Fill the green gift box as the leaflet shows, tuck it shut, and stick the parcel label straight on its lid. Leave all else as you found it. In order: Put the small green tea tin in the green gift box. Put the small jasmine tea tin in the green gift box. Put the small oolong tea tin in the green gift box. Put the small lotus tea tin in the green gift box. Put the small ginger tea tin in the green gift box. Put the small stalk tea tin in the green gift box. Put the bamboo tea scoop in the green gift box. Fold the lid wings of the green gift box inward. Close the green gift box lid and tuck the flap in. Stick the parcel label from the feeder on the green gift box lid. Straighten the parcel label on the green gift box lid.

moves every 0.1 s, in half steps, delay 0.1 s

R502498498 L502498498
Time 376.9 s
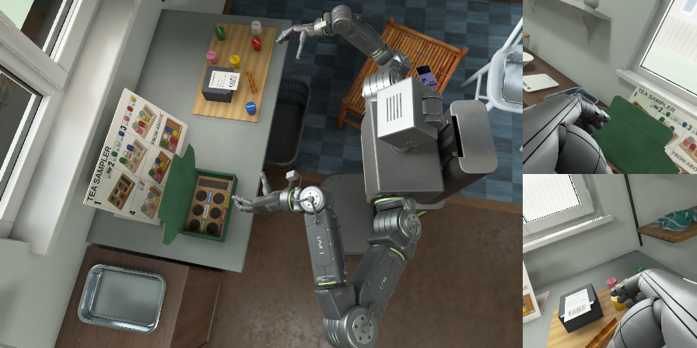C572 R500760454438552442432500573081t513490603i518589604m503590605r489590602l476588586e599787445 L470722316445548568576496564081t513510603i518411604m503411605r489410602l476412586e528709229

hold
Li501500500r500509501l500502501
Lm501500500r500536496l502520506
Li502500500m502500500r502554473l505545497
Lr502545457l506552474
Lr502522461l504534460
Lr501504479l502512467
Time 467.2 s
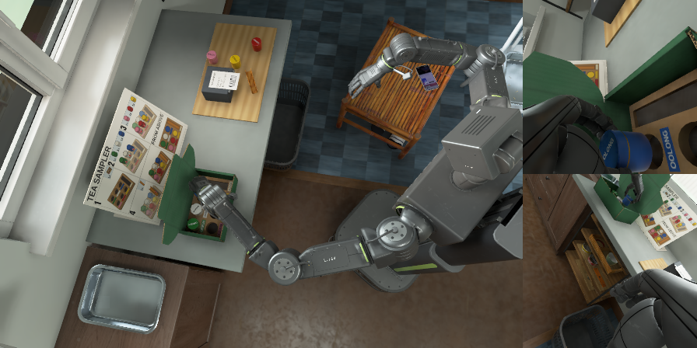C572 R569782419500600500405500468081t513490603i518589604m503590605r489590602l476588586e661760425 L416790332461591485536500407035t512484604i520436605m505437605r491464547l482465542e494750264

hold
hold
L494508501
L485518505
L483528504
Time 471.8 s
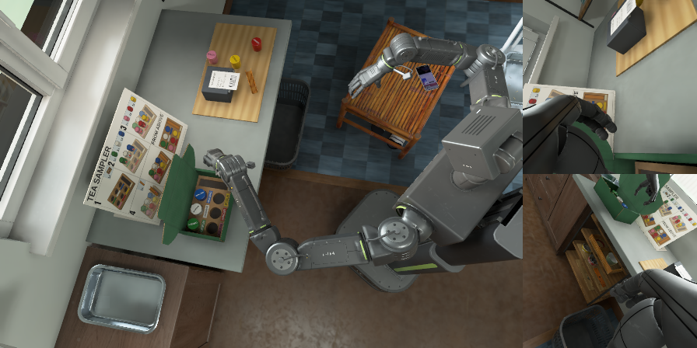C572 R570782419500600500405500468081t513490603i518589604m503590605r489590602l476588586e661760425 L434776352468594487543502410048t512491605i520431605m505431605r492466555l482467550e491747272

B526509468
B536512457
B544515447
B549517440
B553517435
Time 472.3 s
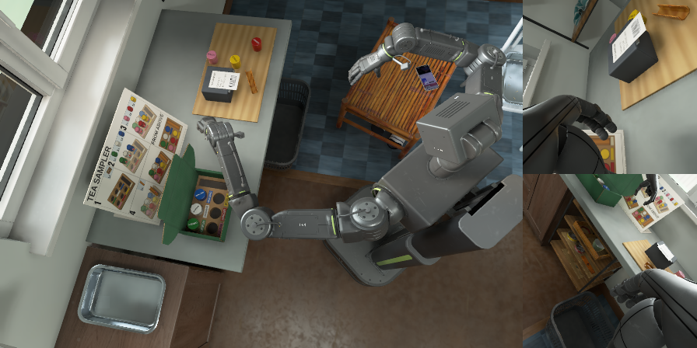C572 R571782438500600500401500487081t513490603i518589604m503590605r489590602l476588586e662760425 L424776399466594493525502403048t512491605i520431605m505431605r492466555l482467550e468747304

B555517434
B553517435
B549516439
B544514446
B536512456
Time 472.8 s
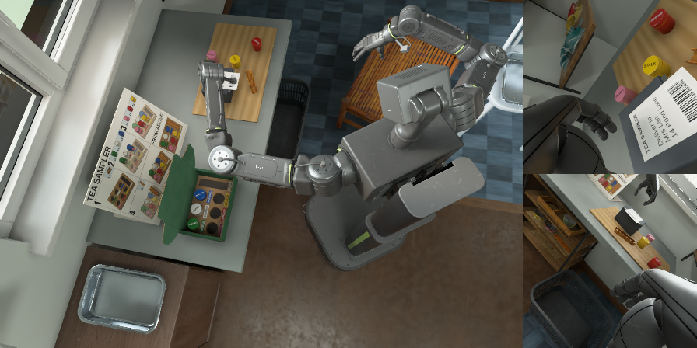C572 R577782457500600500400500508081t513490603i518589604m503590605r489590602l476588586e664760425 L425776449466594500504502400048t512491605i520431605m505431605r492466555l482467550e447747352

B526510468
B516506480
hold
hold
hold
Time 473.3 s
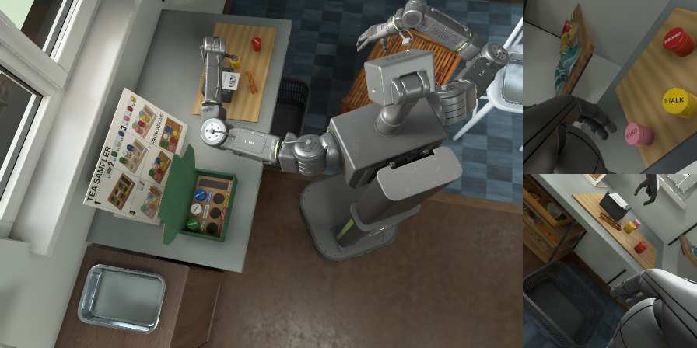C572 R580782463500600500401500515081t513490603i518589604m503590605r489590602l476588586e665759425 L428776464466594502498502400048t512491605i520431605m505431605r492466555l482467550e443747366

hold
hold
hold
hold
hold
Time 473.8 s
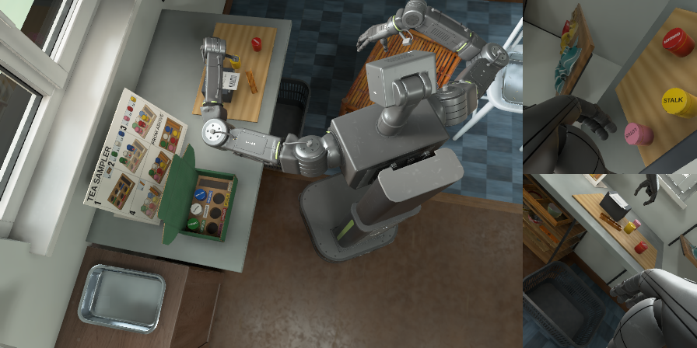C572 R580782463500600500401500515081t513490603i518589604m503590605r489590602l476588586e664760425 L428776464466594502498502400048t512491605i520431605m505431605r492466555l482467550e443747367

L487514533t500504500i500496500m500496500
L471532569498498500500i500495500
L463546589i500496500
L463548583
L471542565
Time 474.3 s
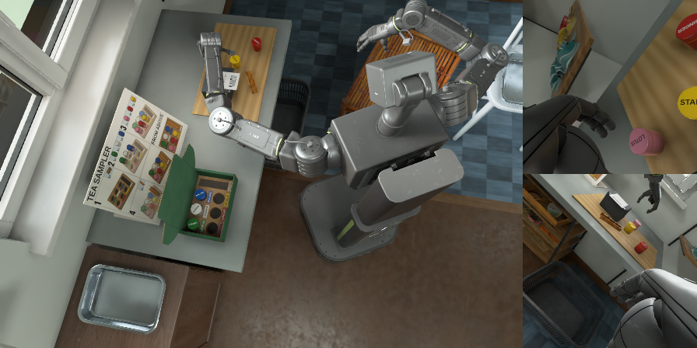C572 R580782463500600500401500515081t513490603i518589604m503590605r489590602l476588586e664760425 L422783478467594501499500400055t512494605i520427605m505427605r492466555l482467550e451748381

L479532546
L489518527
L495508512500500502500
hold
hold
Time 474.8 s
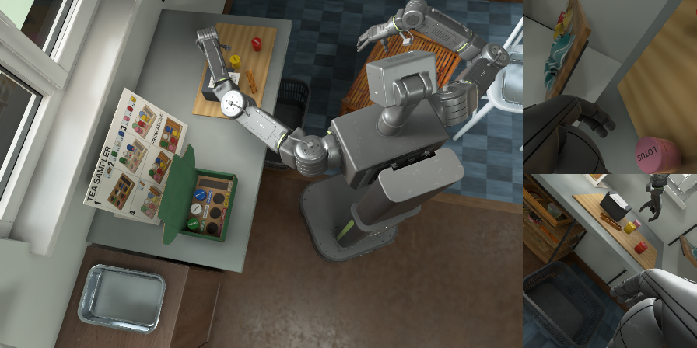C572 R580782463500600500401500515081t513490603i518589604m503590605r489590602l476588586e664760425 L419788484466594500499500400056t512495605i520427605m505427605r492466555l482467550e459747391

hold
L502526496
L504552496500500502500
L504566496
L502560496
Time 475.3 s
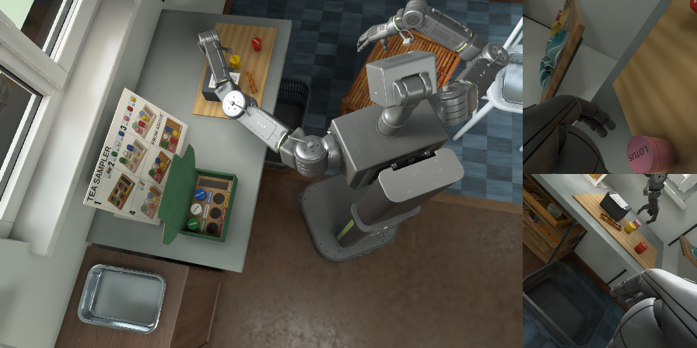C572 R580782463500600500401500515081t513490603i518589604m503590605r489590602l476588586e664760425 L419796484465594500499500400056t512495605i520427605m505427605r492466555l482467550e460750392

L500546496
L500534496
L502518496
hold
hold
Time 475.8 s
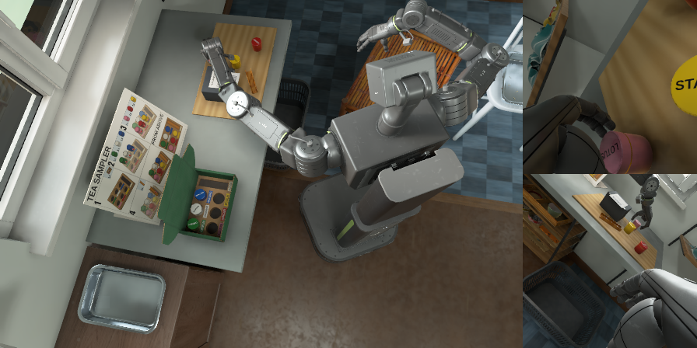C572 R580782463500600500401500515081t513490603i518589604m503590605r489590602l476588586e664760425 L419802484465594500499500400056t512495605i520427605m505427605r492466555l482467550e462753393

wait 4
L503498494
hold
hold
L500498496
hold
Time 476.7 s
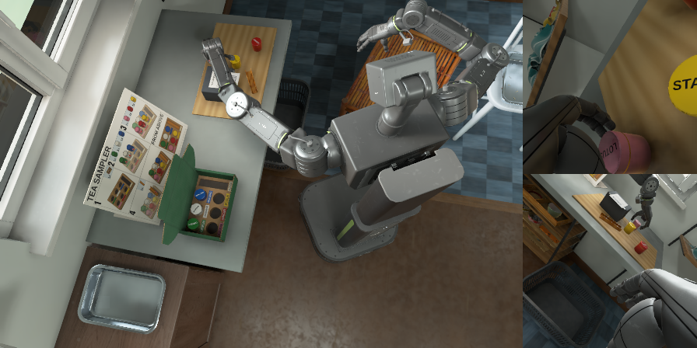C572 R580782463500600500401500515081t513490603i518589604m503590605r489590602l476588586e664760425 L419802484465594500499500400056t512495605i520427605m505427605r492466555l482467550e461753392

hold
Lt501495500i500506500m500506500
Lt501489500i500511500m500511500
Lt500488500i500512500m500512500
Lt500498500i500501500m500501500
Lt500493499i499503499m500503499r500500499l500500499
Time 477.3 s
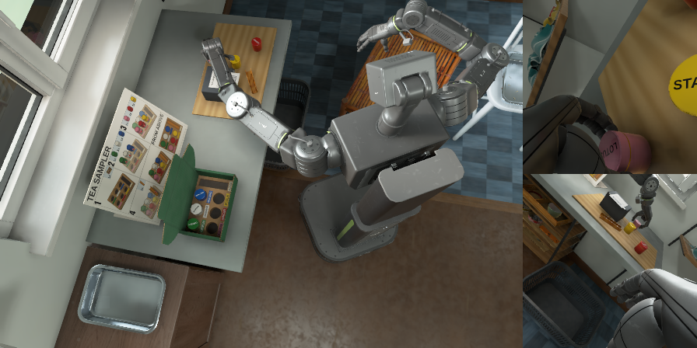C572 R580782463500600500401500515081t513490603i518589604m503590605r489590602l476588586e664760425 L419802484465594500499500400038t513487605i520436606m505436605r492466555l482467550e461753392

Lt501486497i499506499m500505498r500500497l500500498
Lt501482497i499509499m500509498
Lt501484497l501500498
L502488496t501483496i499511498m500510497r500500498l501499498
L502474496m500510498r500500498
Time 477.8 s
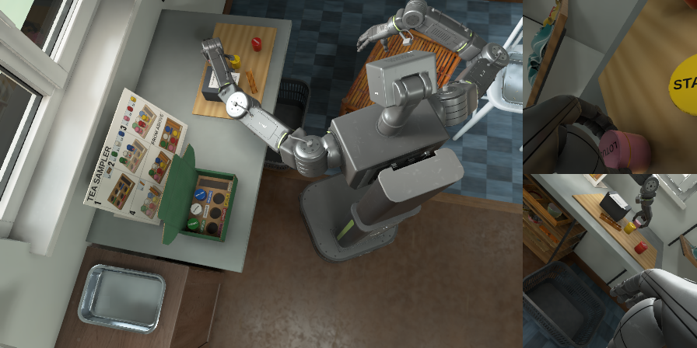C572 R580782463500600500401500515081t513490603i518589604m503590605r489590602l476588586e664760425 L419802484465594500499500400036t513484604i520436605m505436605r492466553l483467548e461753392

L507454493504500500500r500500498l500500498
L515434488506504501500t501482496r500500498l500500498
L531420475512508499500e446492438
L551414459516512500500r500500498l500500498e436492417
L568414445520516500500
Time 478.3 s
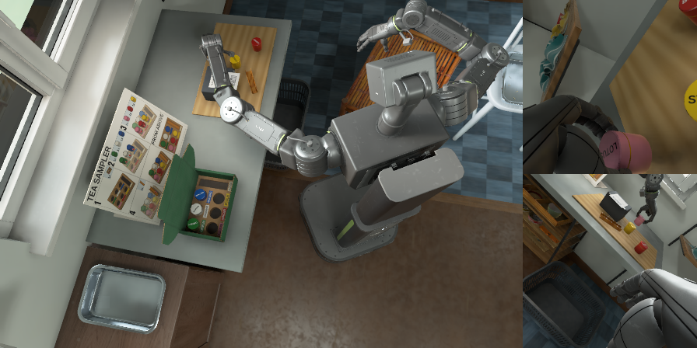C572 R580782463500600500401500515081t513490603i518589604m503590605r489590602l476588586e664760425 L424788481465593507495506400035t513485604i520437605m506437605r492466550l482467545e452751382

L579418436520516500500
L583420434518514498500r500499498l500499499
L583420434514512497500
L570436445510510497500
L542460466
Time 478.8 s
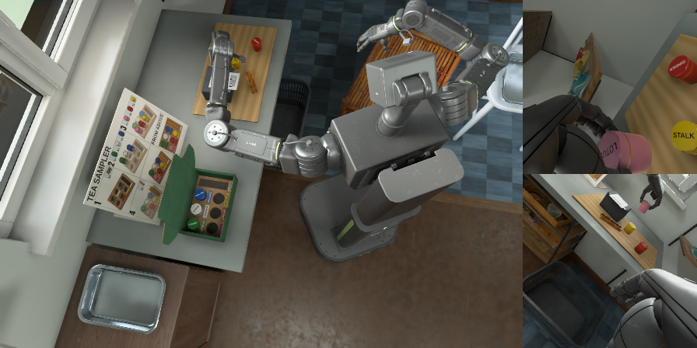C572 R580782463500600500401500515081t513490603i518589604m503590605r489590602l476588586e664760425 L440772469465591522486518403035t513485604i520437605m506437605r492465547l482466543e442749363

hold
Lm499509497r500499500l500499500
hold
hold
hold
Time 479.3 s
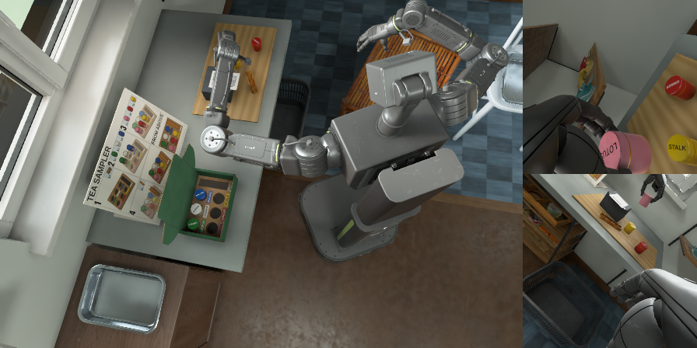C572 R580782463500600500401500515081t513490603i518589604m503590605r489590602l476588586e664760425 L443769467467591524484520403035t513485604i520437605m505437605r492464547l482465543e442749362

hold
B496499507
B490497518
B483494531
B477491543
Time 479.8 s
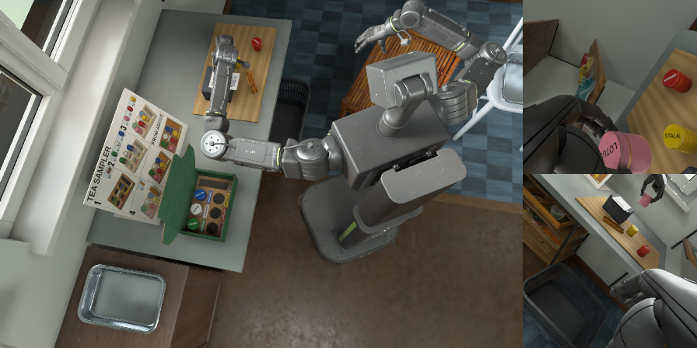C572 R575782459500600500400500508081t513490603i518589604m503590605r489590602l476588586e662759426 L438769454465591522491520402035t513485604i520437605m505437605r492464547l482465543e443749352

B471489554
B466487562
L502498498 B463486569
B461485574
B459484576
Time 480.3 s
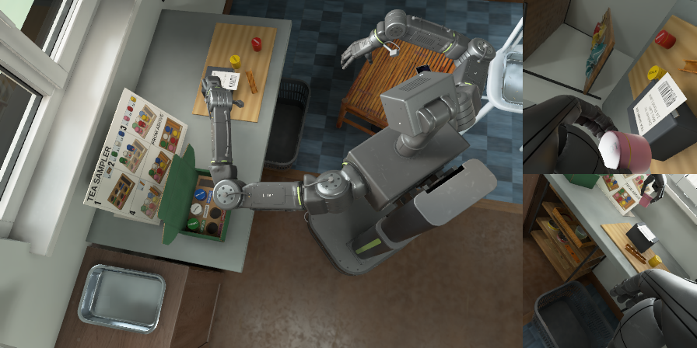C572 R559782441500600500401500483081t513490603i518589604m503590605r489590602l476588586e652759432 L428769402461591513515520403035t513485604i520437605m505437605r492464547l482465543e458749307

B459484576
B461484574
B463485569
B467487562
B472490553
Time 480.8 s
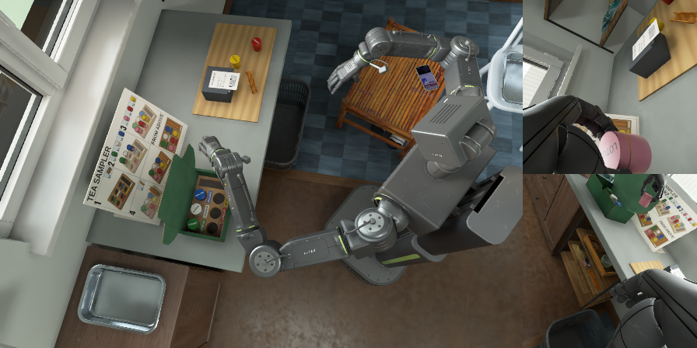C572 R549782422500600500408500460081t513490603i518589604m503590605r489590602l476588586e640760435 L431769353459591503538520410035t513485604i520437605m505437605r492464547l482465543e485749263

B477492543
B483494531
B490497518
hold
hold
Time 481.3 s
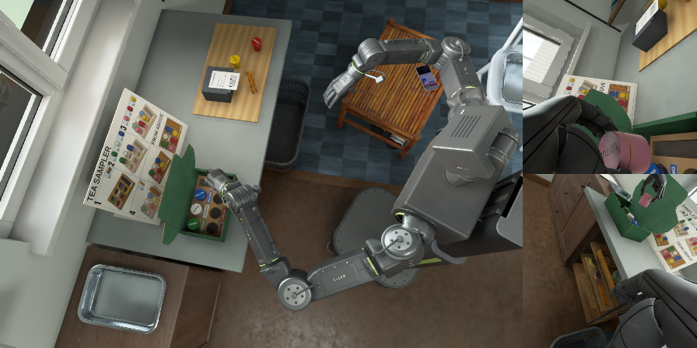C572 R546782413500600500413500451081t513490603i518589604m503590605r489590602l476588586e635760435 L436769332459591499547520414035t513485604i520437605m505437605r492464547l482465543e499749249

hold
hold
hold
hold
hold
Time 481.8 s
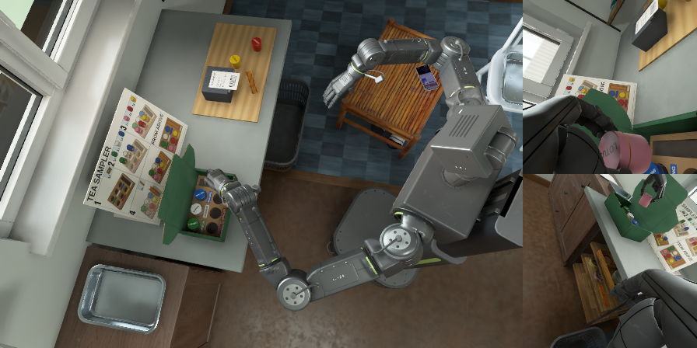C572 R546782413500600500413500451081t513490603i518589604m503590605r489590602l476588586e636759435 L435769332459591499547520414035t513485604i520437605m505437605r492464547l482465543e499749249

hold
L479508472494498495500
L458518441491496493500
L448530418487494491500
L453536411485494488500
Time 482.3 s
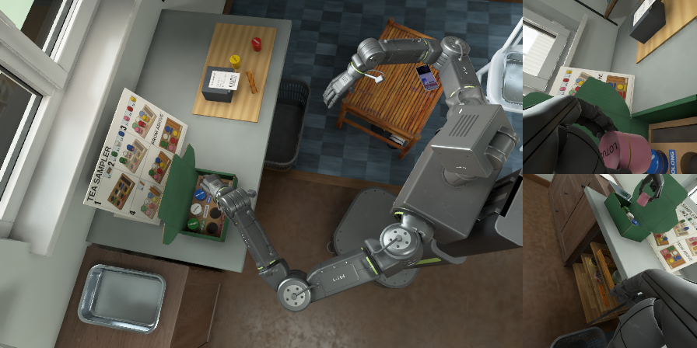C572 R546782413500600500413500451081t513490603i518589604m503590605r489590602l476588586e636760435 L429773323463593493549513414035t513485604i520437605m505438605r492464547l482465543e499748247

L463544410485494488500
L473550417485494490500
L481556430489496493500
L490558445490496495500
L496556463
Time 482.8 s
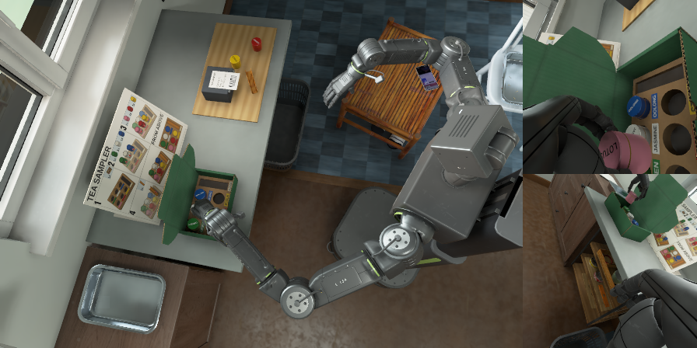C572 R546782413500600500413500451081t513490603i518589604m503590605r489590602l476588586e636760435 L423785306470594483553502415035t513485604i520437605m505437605r492464547l482465543e501749243

L500548480496498498500
L501530490
L502512496
hold
hold
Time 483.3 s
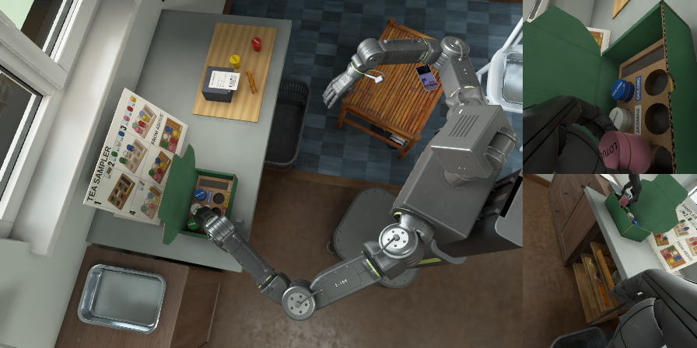C572 R546782413500600500413500451081t513490603i518589604m503590605r489590602l476588586e636760435 L423790304471594482553500415035t513485604i520437605m505438605r492464547l482465543e502750242

hold
L503510494
L505520486
L506528485t500482496
L505530486
L503526492
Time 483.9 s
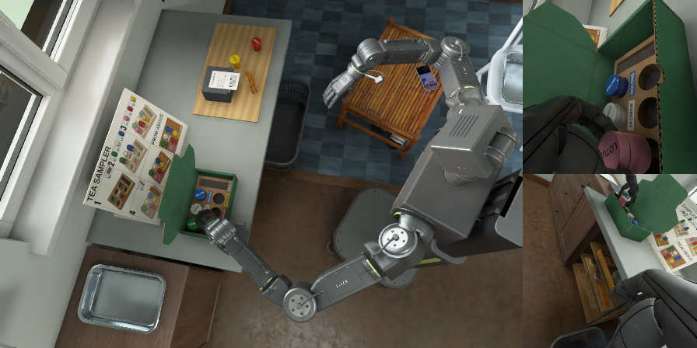C572 R546782413500600500413500451081t513490603i518589604m503590605r489590602l476588586e636760435 L424794302471594482553500415035t512485604i520437605m505437605r492464547l482465543e503752240

L502518496
L502514500
L504516500
L502520500
L502522500
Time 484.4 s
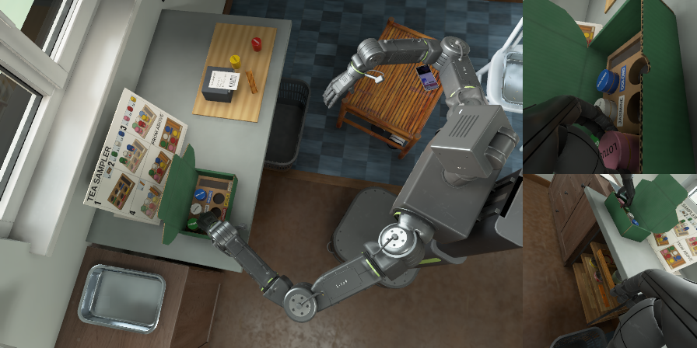C572 R546782413500600500413500451081t513490603i518589604m503590605r489590602l476588586e636760435 L424800302471594482553500415035t512485604i520437605m505437605r492464547l482465543e503753240

L502520500
L502518498
hold
hold
hold
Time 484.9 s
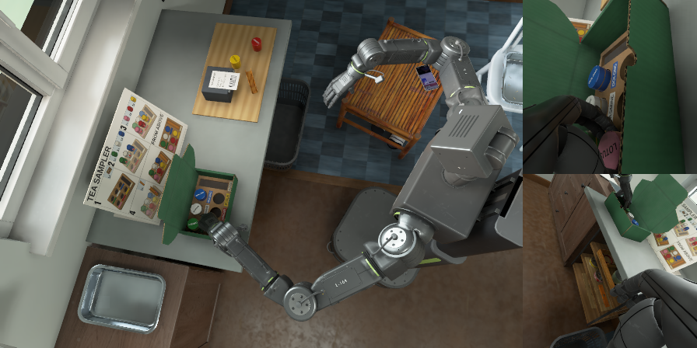C572 R546782413500600500413500451081t513490603i518589604m503590605r489590602l476588586e636760435 L424803302471594482553500415035t512485604i520437605m505437605r492464547l482465543e504754241

L502498500
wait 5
L502498500
hold
Lt502482496
hold
hold
Lt501491499i500505500m500504499
Lt499500500i500501500m500500501
Lt500501500i500499500m500499500
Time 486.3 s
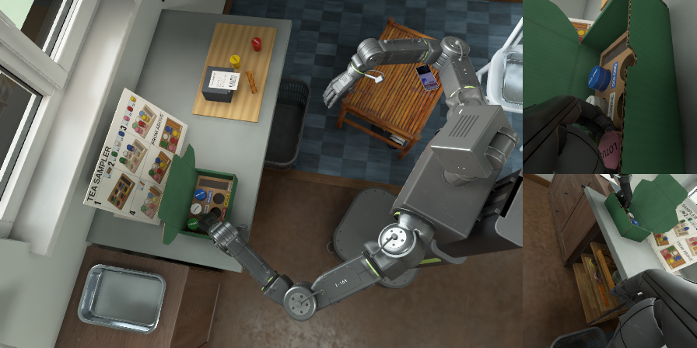C572 R546782413500600500413500451081t513490603i518589604m503590605r489590602l476588586e636760435 L424803302471594482553500415038t512486605i520436605m505436606r492464547l482465543e504754241

L500500500t500501500i500498500m500498500
Lt500501500i500497500
Lt500502500i500497500m500497500
Lt500504500i500497500m500496500
hold
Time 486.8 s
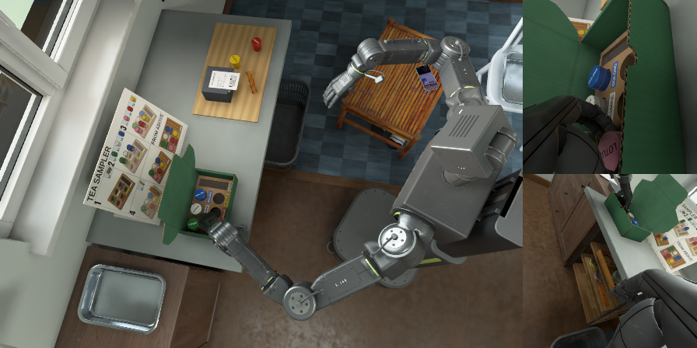C572 R546782413500600500413500451081t513490603i518589604m503590605r489590602l476588586e636760435 L423803302471594482553500415045t512489605i520432605m505432605r492464547l482465543e503755241

Lr500500501l501502502
Li500499500r500502505l500502505
L504492498t501500500r500501504l500501503
L504480498l500500502
L504462500r500500502l500500501
L504446504e494478499
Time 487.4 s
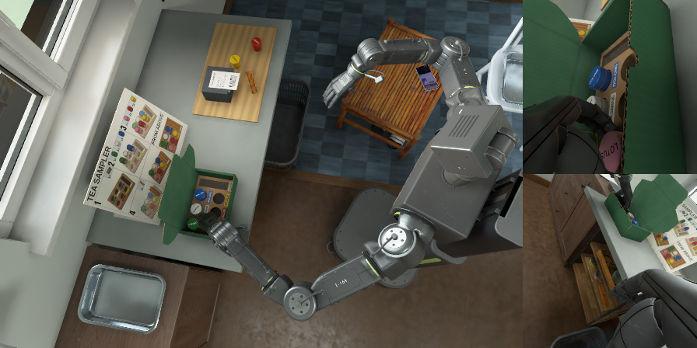C572 R546782413500600500413500451081t513490603i518589604m503590605r489590602l476588586e636760435 L424800302471594482553500415047t512491604i520431605m505431605r492465552l482467547e503754241

L508436519502500502500l500500501
L518432540504502504500r500500502l500500501
L530434559507504507500r500500503l501500503
L538438574509506509500
L544440581509504509500l500500501
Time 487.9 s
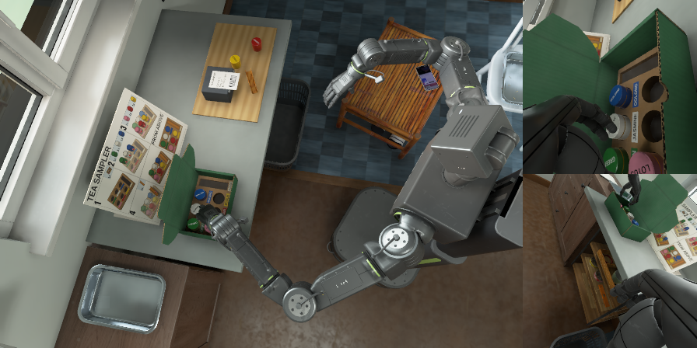C572 R546782413500600500413500451081t513490603i518589604m503590605r489590602l476588586e636759435 L428786312467593486552505415047t512491604i520431605m505431605r492466555l482467550e502750241

L548440579509504507500
L540448562508504505500
L526470537
Ll501500500
L504496502
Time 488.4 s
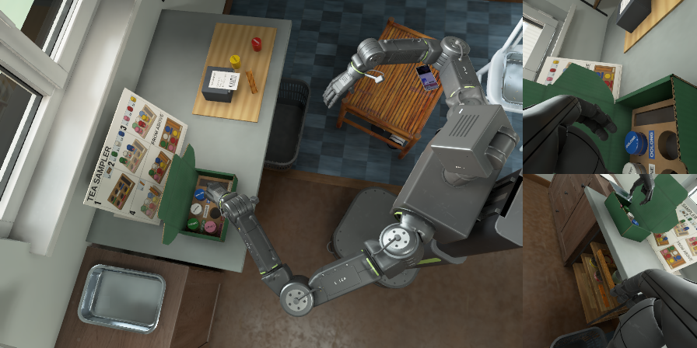C572 R546782413500600500413500451081t513490603i518589604m503590605r489590602l476588586e636759435 L434777324464593490550511414047t512491604i520431605m505431605r492466556l482467550e500750245

hold
hold
B501500497
B504501490
B508502479
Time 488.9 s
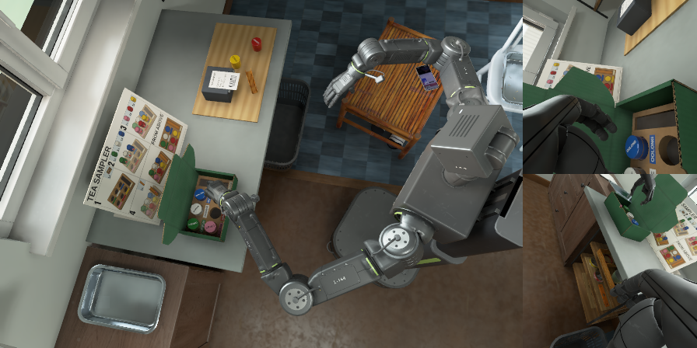C572 R547782414500600500412500452081t513490603i518589604m503590605r489590602l476588586e637759435 L434777326463593491548511413047t512491604i520431605m505431605r492466556l483467550e499750247

B512503468
B516504457
B520504447
B523505439
B526505433
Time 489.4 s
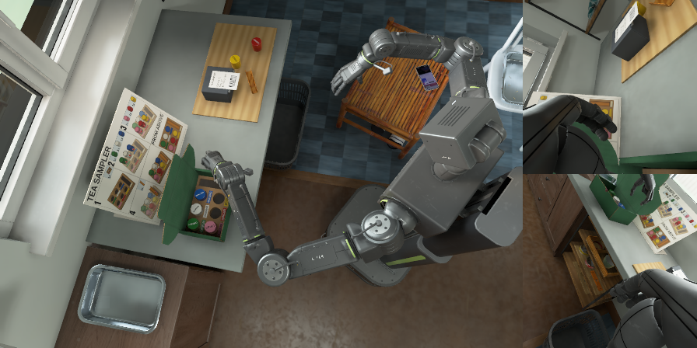C572 R557782428500600500405500468081t513490603i518589604m503590605r489590602l476588586e649760433 L431777360463593498533511406047t512491604i520431605m505431605r492466556l483467550e481750271

B528505428
B529505424
B530506421
B530506421
B529506423
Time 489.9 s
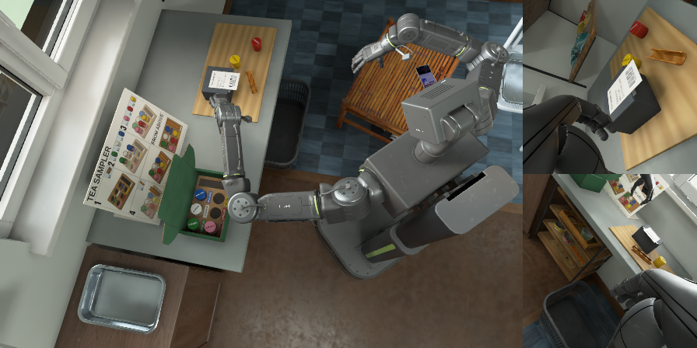C572 R578782446500600500400500496081t513490603i518589604m503590605r489590602l476588586e668759425 L438777417464593508505511401047t512491604i520431605m505431605r492466556l483467550e461750317

B528505426
B527505430
B524505437
B521504445
B517503454
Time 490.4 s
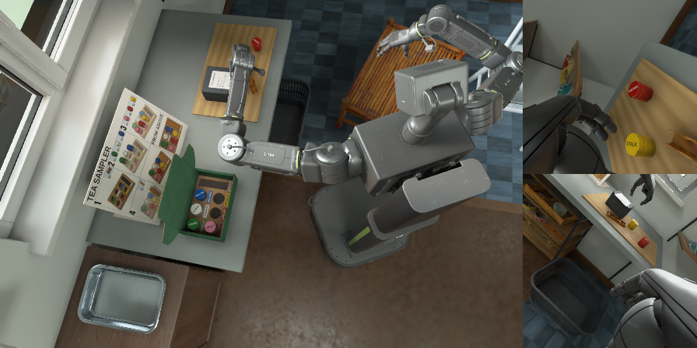C572 R601782457500600500402500521081t513490603i518589604m503590605r489590602l476588586e683759413 L458777464467593517480510403047t512491604i520431605m505431605r492466556l483467550e456750361

B514503464
B510503474
B505502485
hold
hold
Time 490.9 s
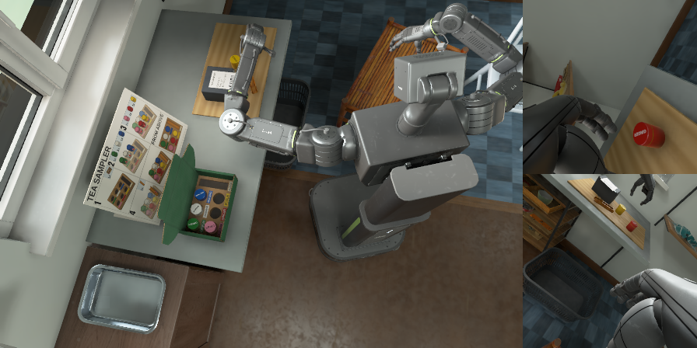C572 R609782459500600500404500529081t513490603i518589604m503590605r489590602l476588586e687759409 L468777478468593520472511405047t512491604i520431605m505431605r492466556l483467550e456750375

hold
hold
hold
L498510540493494505500t500504500i500495500m500495500
L494520578489488509500
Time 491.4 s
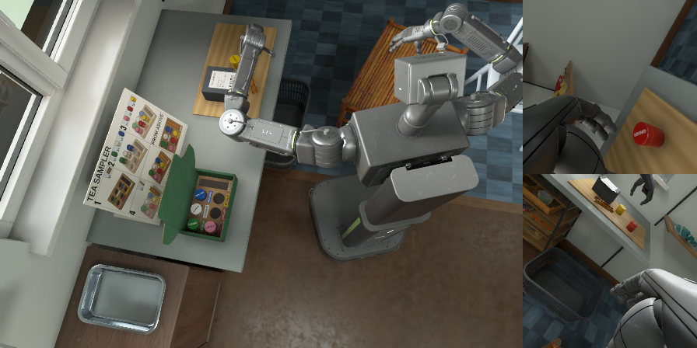C572 R609782458500600500404500529081t513490603i518589604m503590605r489590602l476588586e687759409 L467778479468593519473510404049t512491604i520430605m505430605r492466556l483467550e457750377

L499532600487486511500
L504538593489486511500
L507542565493490509500
L504542537
L503530514500496504500
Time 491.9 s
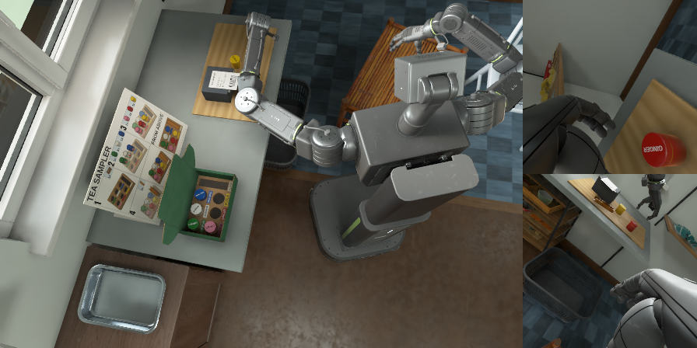C572 R609782459500600500404500529081t513490603i518589604m503590605r489590602l476588586e687759409 L467786496461592508481500402056t512495604i520427605m505426605r492466556l483467550e470752396

L500516502500498502500
L500504500
hold
hold
L500524496
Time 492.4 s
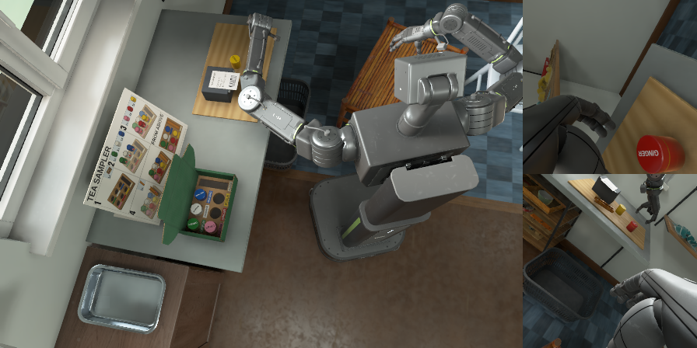C572 R609782459500600500404500529081t513490603i518589604m503590605r489590602l476588586e687759409 L467788497460591507482500402056t512495604i520427605m505426605r492466556l483467550e471753397

L501550494
L501562494
L501558494
L500544496
L502534496
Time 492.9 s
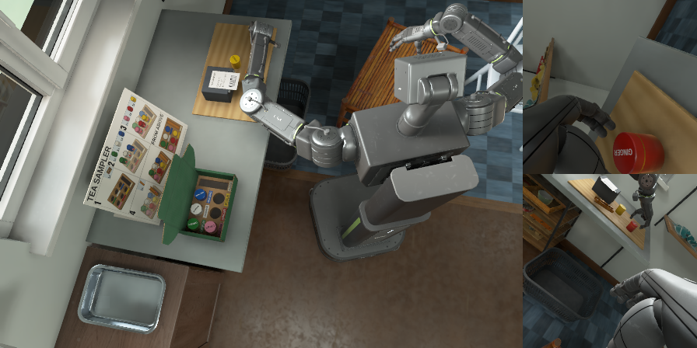C572 R609782459500600500404500529081t513490603i518589604m503590605r489590602l476588586e687759409 L467800496460591507482500402056t512495604i520427605m505426605r492466556l483467550e472758396

L500518498
hold
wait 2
Lt500497500i500503500m500503500
Lt500491500i500508500m500508500
Lt500488500i500512500m500512500
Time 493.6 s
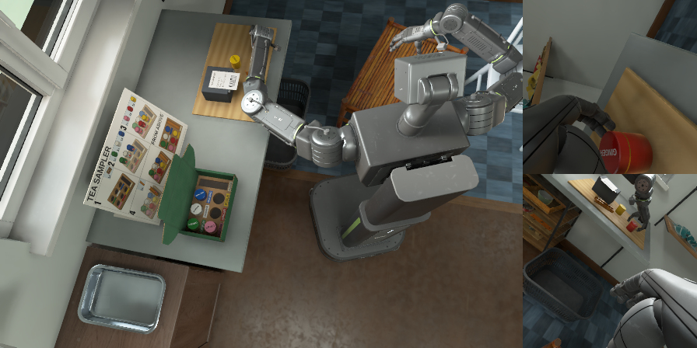C572 R609782459500600500404500529081t513490603i518589604m503590605r489590602l476588586e687759409 L467802497460591507482500402050t512492605i520429605m505429605r492466556l483467550e473759396

Lt500498500i500501500m500501500
Lt501493499i500503499m500503499r500500499
Lt501487498i499505499m500505498r500500497l500500498
L500496496t501481496i499510499m500510498
L500484498
